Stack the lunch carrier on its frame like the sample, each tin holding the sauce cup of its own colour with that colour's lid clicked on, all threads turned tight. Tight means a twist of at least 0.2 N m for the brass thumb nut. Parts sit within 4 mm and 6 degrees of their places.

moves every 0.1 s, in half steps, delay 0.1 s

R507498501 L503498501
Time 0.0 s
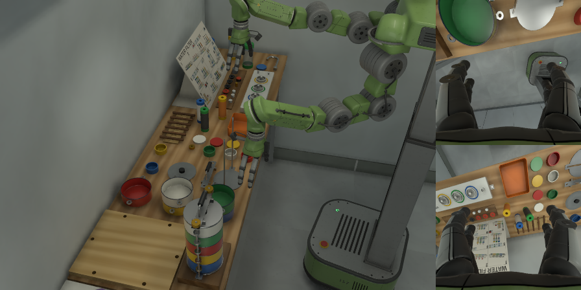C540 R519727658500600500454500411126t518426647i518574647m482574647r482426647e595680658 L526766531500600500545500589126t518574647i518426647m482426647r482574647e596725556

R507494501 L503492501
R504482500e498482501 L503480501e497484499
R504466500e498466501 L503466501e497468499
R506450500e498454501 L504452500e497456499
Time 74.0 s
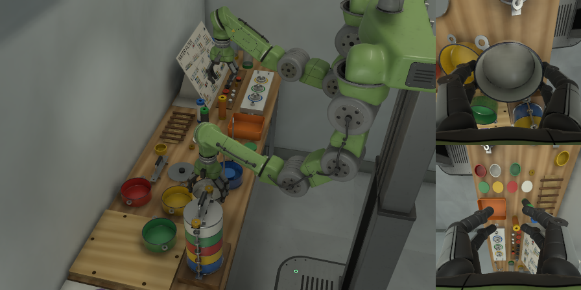C540 R500732628500600500403500524048t518468646i518532647m482532646r482469646e563696591 L491786521499600500592501461105t518561647i518441647m482440647r482562647e560734483

L533564491
L514548496
L506530498
L501512497
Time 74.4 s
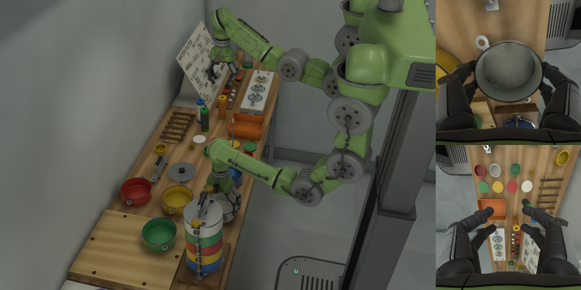C540 R500732628500600500403500524048t518468646i518532647m482532646r482469646e563696591 L497799520500600500592500461105t518561647i518441647m482440647r482562647e564737481

L501502497
hold
hold
Lt500494501i500510502m500510502r500490502
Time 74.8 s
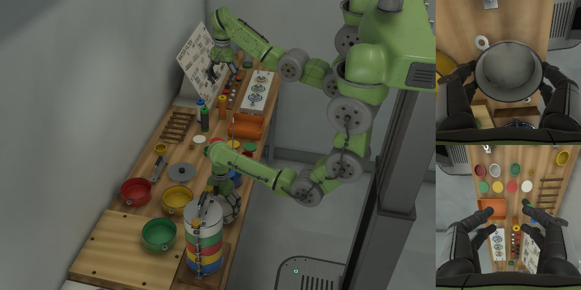C540 R500732628500600500403500524048t518468646i518532647m482532646r482469646e563696591 L497800519500600500592500461105t518561647i518441647m482440647r482562647e564737481

Lt500498501i500503501m500503501r500497501
Lt500501500i500499500m500499500r500501500
Lt500501500i500499500m500499500r500501500
Lt500502500i500498500m500498500r500502500
Lt500502500i500498500m500498500r500502500
Lt500506500i500494500m500495500r500505500
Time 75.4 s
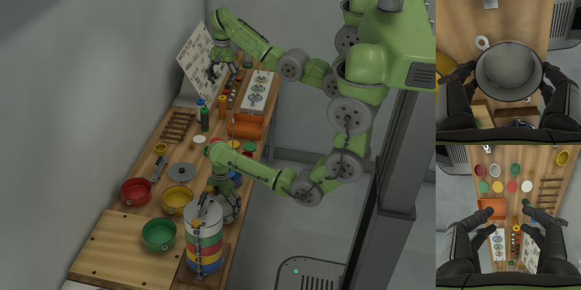C540 R500732628500600500403500524048t518468646i518532647m482532646r482469646e563696591 L497800519500600500592500461111t519564647i518438647m482436647r482565647e564737481

Lt500510500i500489500m500490500r500509500
L502500499
Lt500504499i500495499m500495499
Lr500501500
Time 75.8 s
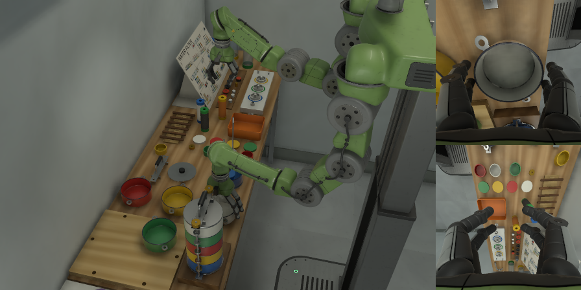C540 R500732628500600500403500524048t518468646i518532647m482532646r482469646e563696591 L497800520500600500592500461126t519574647i518427647m482427647r482574647e564737481

L502496499
L501492497
L501474497
L502456499
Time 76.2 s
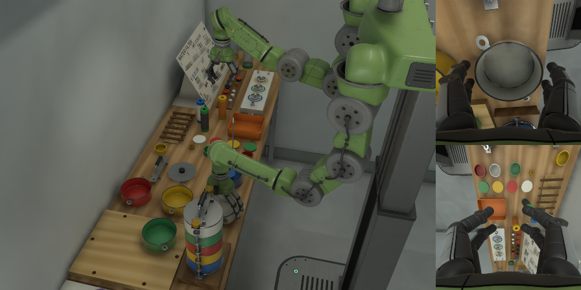C540 R500732628500600500403500524048t518468646i518532647m482532646r482469646e563696591 L497797519500600500592500461126t519574646i518426646m482426646r482574647e564737481

L498450501500504500500
L486454504500512500500
L455466512500522500500
L420482522500530500500
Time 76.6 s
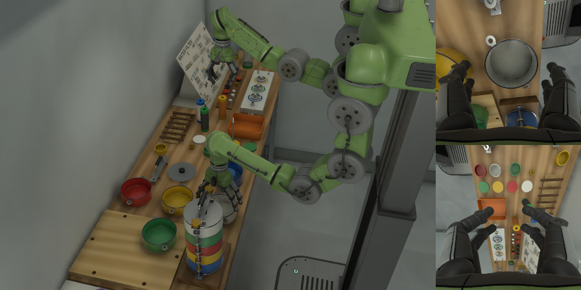C540 R500732628500600500403500524048t518468646i518532647m482532646r482469646e563696591 L492788521500600500588501453126t519574646i518426646m482426646r482574647e559734483

L400498531499534498500
L395508533500534500500
L395512533501534502500
L404514529501530502500
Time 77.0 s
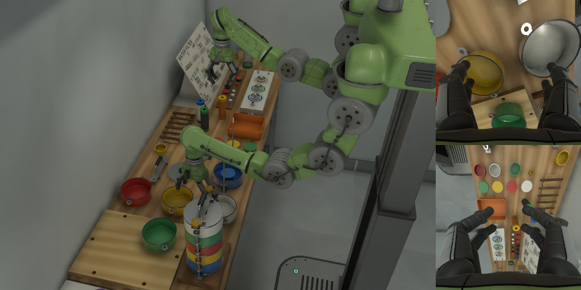C540 R500732628500600500403500524048t518468646i518532647m482532646r482469646e563696591 L469790528501600500573499432126t519574646i518426646m482426646r482574647e538725493

L429510521501522502500
L453506513502516504500
L478502505
hold
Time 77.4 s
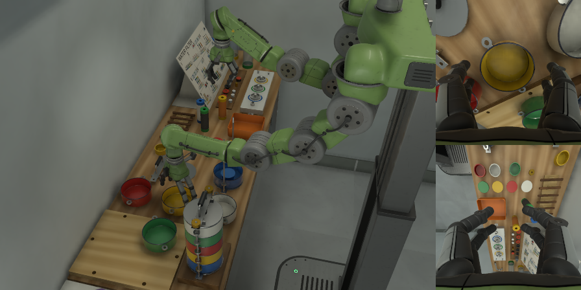C540 R500732628500600500403500524048t518468646i518532647m482532646r482469646e563696591 L458791532500600500564500423126t519574646i518426646m482426646r482574647e526716498

hold
hold
L501522497t500496500i500503500m500503500r500497500
L498544496500498500500t500494500i500506500m500506500r500495500
